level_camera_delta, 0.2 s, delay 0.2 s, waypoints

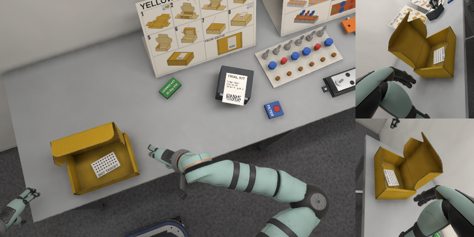R -46 930 132, -3 100 3, -86 -4 51, 78, tips 13 -6 105, 18 85 106, 3 85 105. L -445 933 -10, 2 100 5, -35 6 -94, 73, tips 12 3 105, 18 -82 105, 3 -83 105. Base. Camera 1932, 0 96 28, 100 0 0

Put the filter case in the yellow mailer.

R504502503500500501499t500499500i500501500m500501500 L505499503500500501501t500500500i501500500m500500500 B512379445
